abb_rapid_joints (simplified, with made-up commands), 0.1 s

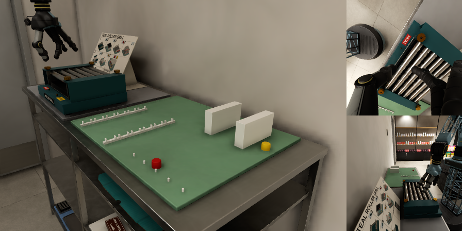R joints -20 32 -2 107 -1 42 10, 663 199 219, 0 -3 -100, 99 17 0, 37, tips 0 -31 176, 30 122 159, 0 29 178, -30 125 157. Torso joints 671. Base. Camera -88 -853 384, 81 47 -36, 50 -86 0
MoveAbsJ [-20.3,31.9,-1.8,106.7,-0.9,42.0,9.7], v10, fine, tool0;
g_MoveTo 37.2;
Set_thumb [0.0,-31.5,176.1];
Set_index [30.3,122.3,159.1];
Set_middle [0.0,29.0,177.9];
Set_ring [-30.3,124.6,157.1];
Set_torso [671.2];
Set_base [0.0,0.0,0.0];

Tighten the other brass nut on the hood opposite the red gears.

MoveAbsJ [-18.4,33.0,2.6,104.4,-4.7,43.5,-3.3], v200, fine, tool0;
g_MoveTo 36.6;
Set_thumb [0.0,-31.4,176.3];
Set_index [30.3,125.6,155.9];
Set_middle [0.0,28.9,178.0];
Set_ring [-30.3,124.5,157.2];
